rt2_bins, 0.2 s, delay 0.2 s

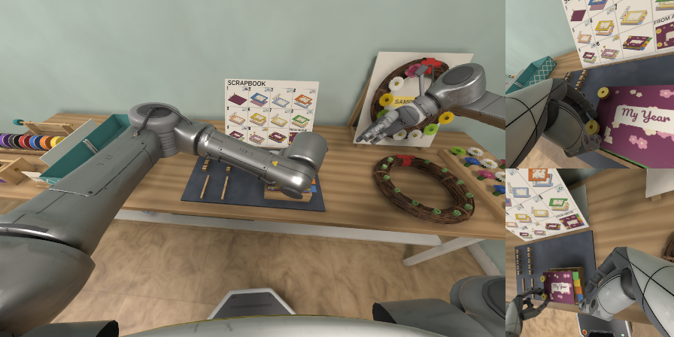R 545 -376 236, -38 86 -35, 57 -8 -82, 5, tips 16 35 135, 17 66 135, 7 47 80, -11 44 71. L 507 -95 103, 0 -1 -100, -81 -58 1, 27, tips 15 -29 134, 26 -73 135, 7 -72 135, -11 -44 71. Base. Head -3 48. Camera 134 -8 570, 67 -3 -75, -5 -100 0

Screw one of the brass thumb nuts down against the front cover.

0 128 129 128 128 128 128 242 128 128 128 128 128 128 128 128 128 128 128 128 128 129 128 128 128 128 187 128 128 128 128 128 128 128 128 128 128 128 128 128 128 128 128 128
